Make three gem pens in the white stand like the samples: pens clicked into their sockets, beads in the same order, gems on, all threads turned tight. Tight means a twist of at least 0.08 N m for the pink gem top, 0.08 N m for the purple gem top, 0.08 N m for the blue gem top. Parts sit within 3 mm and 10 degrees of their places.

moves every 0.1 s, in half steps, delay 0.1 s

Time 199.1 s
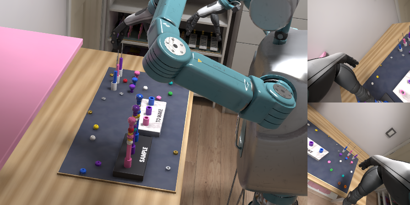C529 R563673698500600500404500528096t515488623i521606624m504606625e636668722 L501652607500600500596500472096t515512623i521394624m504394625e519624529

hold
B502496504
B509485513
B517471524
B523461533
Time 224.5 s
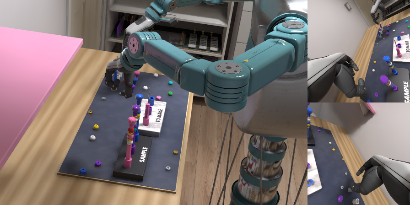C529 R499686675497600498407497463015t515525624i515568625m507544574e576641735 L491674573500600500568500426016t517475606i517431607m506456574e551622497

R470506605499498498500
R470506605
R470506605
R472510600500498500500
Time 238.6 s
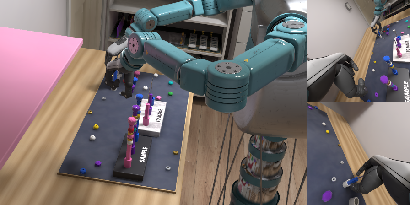C529 R485712684498600502408499462015t515525625i515569625m506543574e571651726 L491674573500600500568500426016t517475606i517431607m506456574e551622497

hold
R500500500
hold
R501500502
R499500503
hold
R500500500
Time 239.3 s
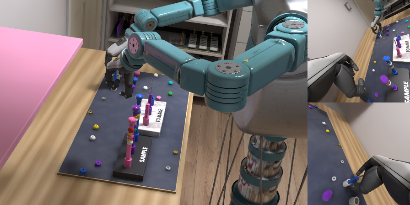C529 R484712684498600502408499462015t515525625i515569625m506543574e571651726 L491674573500600500568500426016t517475606i517431607m506456574e551622497

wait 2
Rt500503500i500498500
Rt500506500i500496500
hold
Rt500505500i500496500
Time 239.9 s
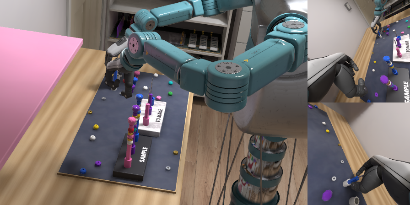C529 R485712684498600502408498462011t515529625i516566625m506543574e571651726 L491674573500600500568500426016t517475606i517431607m506456574e551622497

Rt500505500i500496500
Rt500505500i500496500
Rt500505500i500495500
Rt499505500i500495500
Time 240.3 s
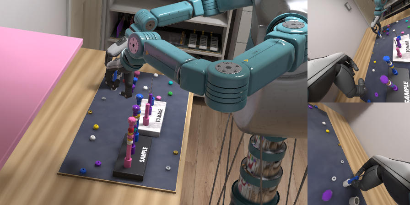C529 R485712684498600502408498462003t516535625i516562625m506543574e571651726 L491674573500600500568500426016t517475606i517431607m506456574e551622497

Rt499505500i500495500
Rt500503499i500498499
Rt501506497i501494497m500500497
Rt501506497
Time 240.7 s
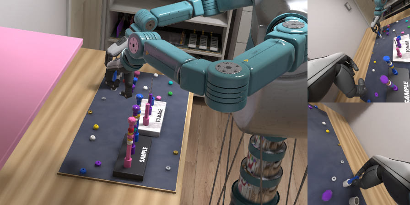C529 R485712684498600502408498462000t515536625i515560626m506543574e571651726 L491674573500600500568500426016t517475606i517431607m506456574e551622497

Rt501508498i501492498m500500497
Ri501493499m500500497
Rm500500497
Rm500500497
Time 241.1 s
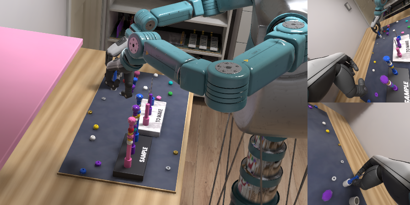C529 R485712684498600502408498462000t515537625i516559626m506544570e571651726 L491674573500600500568500426016t517475606i517431607m506456574e551622497

hold
Rm500500497
R500488500
R500464500
R511448489m500501498
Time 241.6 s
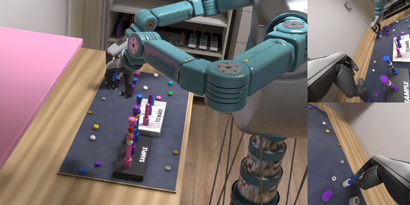C529 R485712684498600502408499462000t515537625i516559626m506544567e571651726 L491674573500600500568500426016t517475606i517431607m506456574e551622497

R532446472
R554456452499500498500
R569470437
R578482427
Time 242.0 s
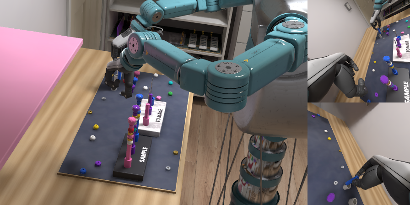C529 R491701679498600501408498462000t515537625i516559626m506545565e573648729 L491674573500600500568500426016t517475606i517431607m506456574e551622497

R583486423499500498500
R584488424498500496500e503512497
R584490424
R570498434
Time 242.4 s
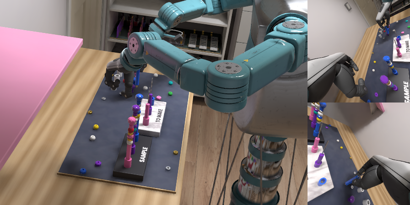C529 R508698663499600501408499462000t515537625i516559626m506545565e576651730 L491674573500600500568500426016t517475606i517431607m506456574e551622497

R550510453
R528516473499498498500
R511510489
R501502497497500499500
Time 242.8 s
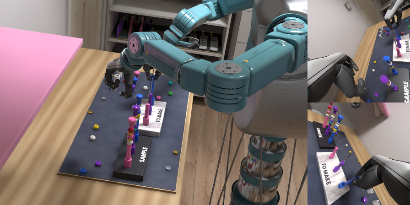C529 R519699653499600501408500461000t515537625i516559626m506545565e575655727 L491674573500600500568500426016t517475606i517431607m506456574e551622497

hold
hold
R502506504499504503500
R503512503498508505500
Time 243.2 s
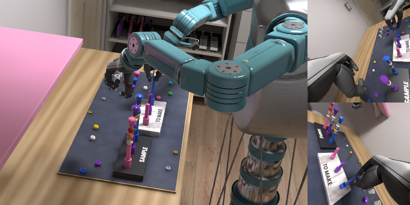C529 R519699652500600500408500462000t515537625i516559626m506545565e576655727 L491674573500600500568500426016t517475606i517431607m506456574e551622497

R505514502498508505500
R503516501
R501518502
R500520500
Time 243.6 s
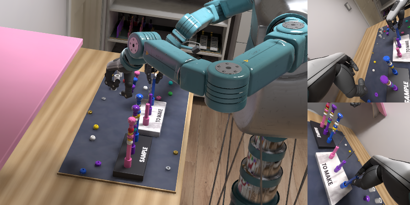C529 R520702653497600498406496466000t515537625i516559626m506545565e578658727 L491674573500600500568500426016t517475606i517431607m506456574e551622497

R500518500
R500516500
R500510500
hold
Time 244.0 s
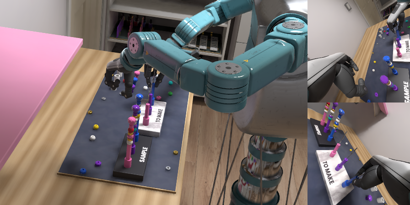C529 R520706653497600498406496466000t515537625i516559626m506545565e579659727 L491674573500600500568500426016t517475606i517431607m506456574e551622497

hold
Rt502511496i502489496
R500500500500502500500t504521491i504479491m500499501
Rt505532484i506469484
Rt505535482i506466482m500500499
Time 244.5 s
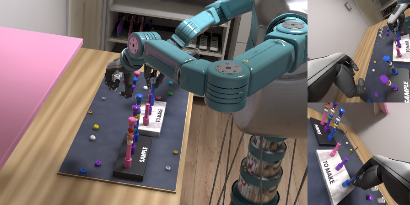C529 R520706653497600498406497466000t516538624i517559626m506545565e579659727 L491674573500600500568500426016t517475606i517431607m506456574e551622497

R501506502i505466481
R500512504m500501498
R500516504
R500520506m500500499
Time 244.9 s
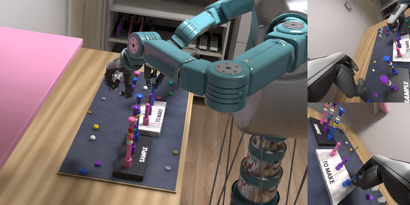C529 R520707653496600498406496467000t516539624i516558625m506545564e580660727 L491674573500600500568500426016t517475606i517431607m506456574e551622497

R500522506
R499524507
R499522507501500497500
hold
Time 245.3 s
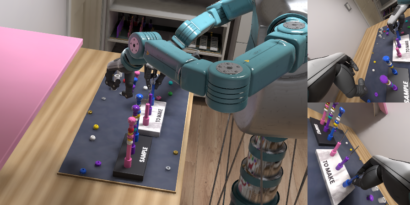C529 R520707653496600498406495466000t516538624i516558625m506545563e580660727 L491674572500600500568500426016t517475606i517431607m506456574e551622497

R500514504
R502508504
hold
R500508504
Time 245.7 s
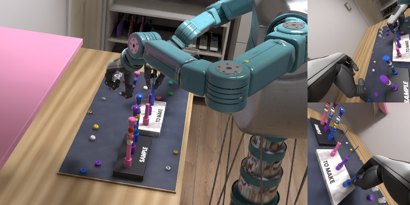C529 R520707653496600498406496466000t516538624i516558625m506545563e580660727 L491674572500600500568500426016t517475606i517431607m506456574e551622497

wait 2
Rt503527488i505474488
Rt501509497i502491497
Rt500499500i500501500
Rt500499500i500501500
Rt500498500i499501500
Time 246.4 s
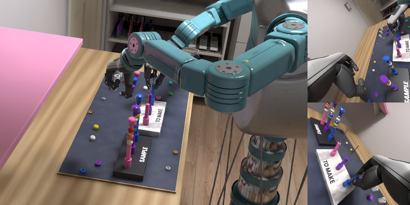C529 R520707653497600498406496466001t516537624i516560626m506545563e580660727 L491674572500600500568500426016t517475606i517431607m506456574e551622497

R500500500t500498500i500501500
R500474500t500493500i500505500m500500502
R500444500t500489500i500510499m500500504e484474509
R500416500t499491500m500499504e476464510
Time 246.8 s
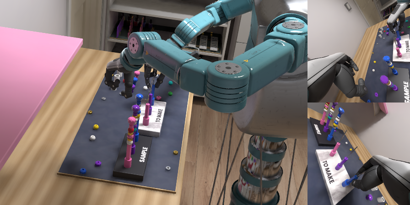C529 R520704653497600498406496466006t516533624i516563626m506545564e580659727 L491674573500600500568500426016t517475606i517431607m506456574e551622497

R499402498i499504500m500499507e471460508
R502412499i499499501m500499507
R500434500
R500466500
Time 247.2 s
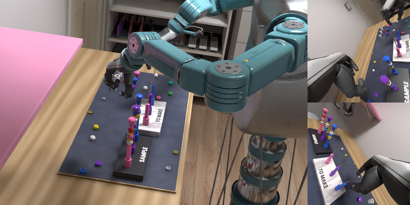C529 R520686653497600498406496466016t515525624i515569626m506543572e575652729 L491674573500600500568500426016t517475606i517431607m506456574e551622497

R500488500m500500502
hold
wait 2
Rt500496501i500506501
Rt500485502i500518501
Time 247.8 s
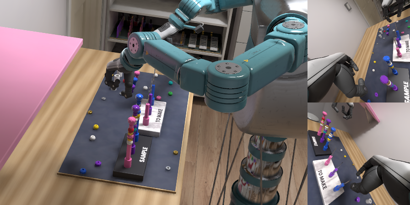C529 R520683653497600498406496466015t515525624i515568626m507543574e573650729 L491674573500600500568500426016t517475606i517431607m506456574e551622497

Rt500472501i500530500
Rt500470498i500530497
Rt500476496i500520496
hold
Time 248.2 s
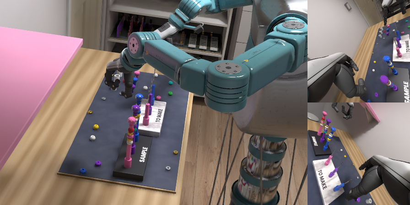C529 R520683653497600498406496466059t515497625i515599626m507543574e573650729 L491674573500600500568500426016t517475606i517431607m506456574e551622497

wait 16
Ri501503499
hold
hold
Ri500503499
hold
hold
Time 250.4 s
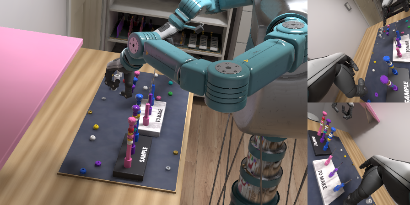C529 R520683653497600498406496466070t515488623i516603625m507543574e573650729 L491674573500600500568500426016t517475606i517431607m506456574e551622497

hold
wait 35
R492510506500494500500t500508502i499497501 L496510510500490500500
R483520511500486500500t500514502i499492501 L491522521500480500500
R477532518500476500500t501516500i500488501 L488532529500470500500
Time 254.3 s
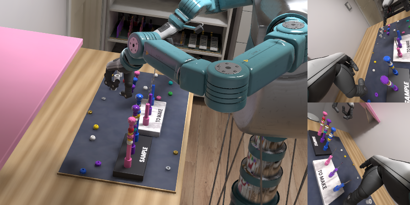C529 R519684653497600498407496465069t515489623i515604624m507543574e574650729 L491675573500600500570500428016t517475606i517431607m506456574e550623497

R472538522500472500500t500513495i500488498 L486536534501464502500
R467542524500470500500t500511488i500489492 L484540539499462503500
R465542525499468503500t500511484i500488485 L484542539499460503500
R465542525499468503500t501509487i501489485 L484540539501460502500
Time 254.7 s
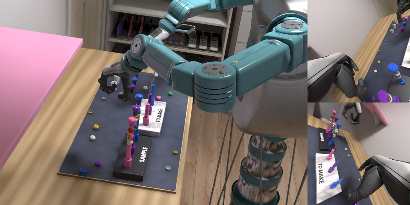C529 R514692658498600498415497448042t515508620i515588623m507543574e577649732 L488682580500600500585500447016t517475606i517431607m506456574e544627504

R467542524500468500500t501511492i501490489 L485540537501460502500e467526550
R467542524500468500500t501511497i501490496 L485540537501460502500
R469542524500468500500t501507499i501494499 L484540539501460502500
R467542524501468502500t500502499i500500499m500500499 L484542539500462500500
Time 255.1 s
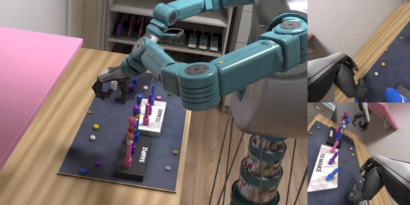C529 R507701663498600497429496429023t516521607i516574608m507543574e576648732 L484691588499600500596501474016t517475606i517431607m506456574e537633514

R467542524501468502500t500496500i500498500m499500500 L483540537498462501500
R469544524501468502500t500499500i500496500 L483540537499460503500
R469544524500468500500t500501500 L486540538499460503500
R469544524502468499500t500504500 L486540538501462502500
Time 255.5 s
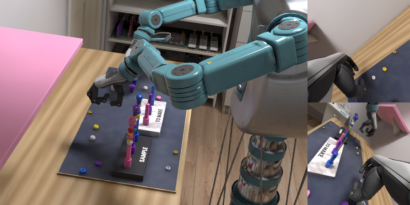C529 R500710668498600496447496415020t517521606i517570608m506543574e571650727 L481700596499600499600501502016t517475606i517431607m506456574e532641529

R469544524503468501500t500501500m501500500 L485542537501462502500e489526578
R471544523501468502500t500502499i500497499m501500498 L484542535501460502500e492522581
R475544519501470502500t500501500i500499500m501500500 L486542534499460503500
R486540512501478502500i500498499m500500499 L487542531499462503500
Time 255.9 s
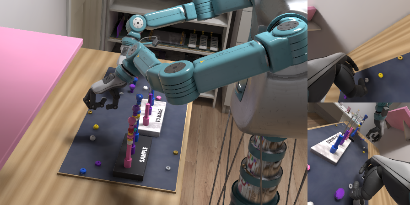C529 R493719673499600496468496405016t517524606i517567608m506543574e564653717 L478708604498600499595502531016t517475606i517431607m506456574e530647545

R494534507t501501500i500501500m500500501 L488544529500462500500
R499520503500496500500 L488546524501462502500
L492548518499464503500
L496546510499472503500
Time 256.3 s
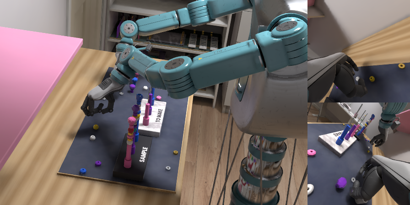C529 R491726675499600496479496402014t517526606i517567607m507543574e559655710 L475718610498600498583503556016t517475606i517431607m506456574e532652563

L500540504500482500500
L500524500500492500500
hold
hold
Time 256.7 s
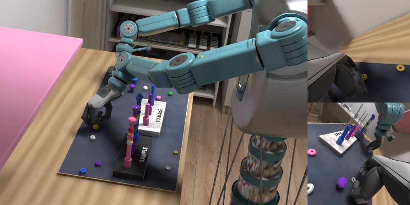C529 R491726675499600496479496402014t518526606i517567607m507543574e559655710 L475726612498600497573503568016t517475606i517431607m506456574e536654574

hold
R498516501
R498532501
R500536500
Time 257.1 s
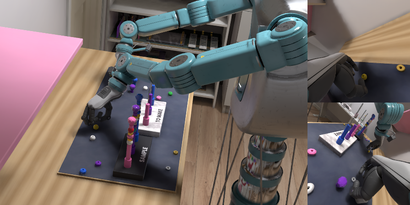C529 R491727675499600496479496402014t518526606i517567607m507543574e559656709 L475726612498600497573503568016t517475606i517431607m506456574e536654574

R500530500
R500516500
R500506500
Rt499500501
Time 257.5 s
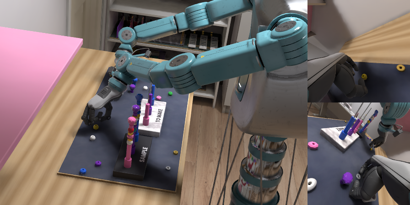C529 R491732675499600496479496402014t518526605i517567607m507543574e558657704 L475726612498600497574503568016t517475606i517431607m506456574e536654574

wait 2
Rt500504501i501496500
R500504500500500500500
Ri500496500
Rt500504501i500496501
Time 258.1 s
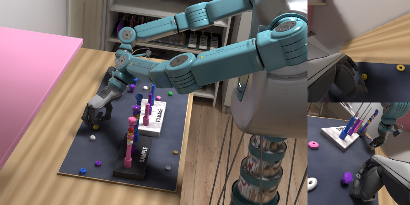C529 R491732675499600496479496402010t518528606i518564607m507543574e558657704 L475726612498600497574503568016t517475606i517431607m506456574e536655574

Ri500496501
Ri500495500
Rt500504500i501495500
R501506497t500504500i501495500
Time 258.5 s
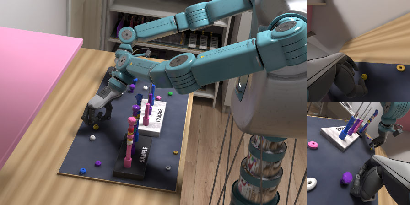C529 R491732675499600496479496402006t518530606i518559608m507543574e558657704 L475726612498600497574503568016t517475606i517431607m506456574e536655574

Rt500505500i501495500
Rt500501499i500499499
Rt500503498i500497498m500500498
Rm500500497
Rt500503499m500500497
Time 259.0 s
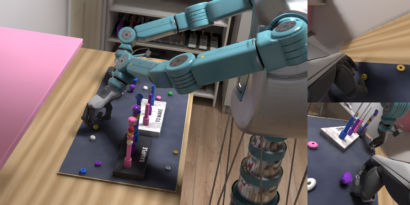C529 R491732675499600496479496402003t518532606i519557608m507543574e558657704 L475726612498600497574503568016t517475606i517431607m506456574e536655574

Ri501496499m500500497
hold
Rm500500497
hold
Rm500500497
hold
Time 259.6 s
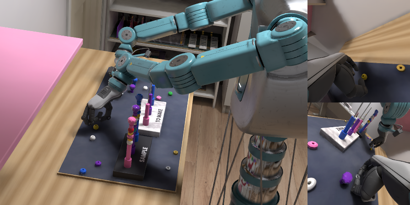C529 R491732675499600496479496402002t518533606i519557608m507543568e558657704 L475726612498600497574503568016t517475606i517431607m506456574e536654574

R502504499m500500497
R502502499
hold
R502500499m500501499
hold
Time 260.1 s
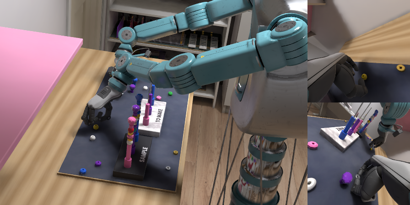C529 R491732675499600496479496402002t518533606i519557608m507543565e558657704 L475726612498600497574503568016t517475606i517431607m506456574e536655574

hold
R500498500
R500494500
R500490500
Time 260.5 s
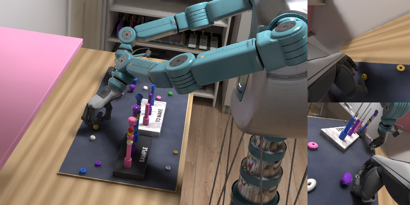C529 R491732675499600496479496402003t518533606i519558608m507544564e558657705 L475726612498600497574503568016t517475606i517431607m506456574e536655574

hold
hold
hold
R501472497500508500500
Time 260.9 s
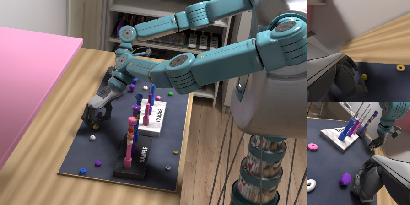C529 R491731675499600496479496402003t518533606i519558609m507544564e558657706 L475726612498600497574503568016t517475606i517431607m506456574e536654574

R507444495500514500500e526480563
R523428486500522500500 L500500500
R538428471500526500500
R550424460500528500500
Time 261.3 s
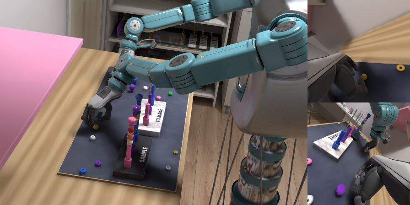C529 R494719673498600497467497406003t518533606i519558609m507544564e563654717 L475726612498600497574503568016t517475606i517431607m506456574e536655574

R558420452497530499500
R561416449497532499500
R563416448497534499500
R563418448497534499500
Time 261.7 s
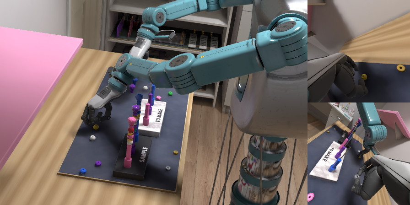C529 R506703663497600498447497415003t518533606i519558609m507544564e572647730 L475726611498600497574503568016t517475606i517431607m506456574e536655574

R560422451497532499500
R549442461499528498500
R535474470499522498500
R518494482499514498500
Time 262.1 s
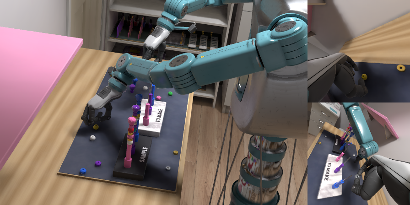C529 R517689654497600498430496429003t518533606i519558609m507544564e575643733 L475726611498600497574503568016t517475606i517431607m506456574e536655574

R508500492
hold
hold
hold
hold
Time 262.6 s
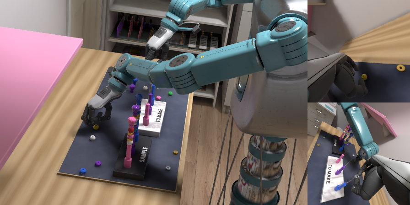C529 R519688653497600498427496432003t518533606i519558609m507544564e575644733 L475726611498600497574503568016t517475606i517431607m506456574e536655574

R499500498
R499500498500502500500
hold
hold
R500508500 L501516502
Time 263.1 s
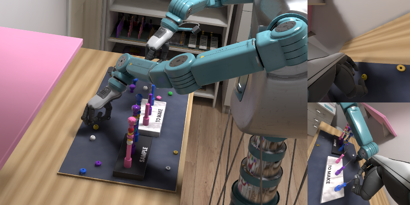C529 R519688652497600498426496433003t518533606i519558609m507544564e575645733 L475726611498600497574503568016t517475606i517431607m506456574e536655574

R500516500 L499530503
R500520500 L501536502
R500524500 L501528502
R500536500 L500518500
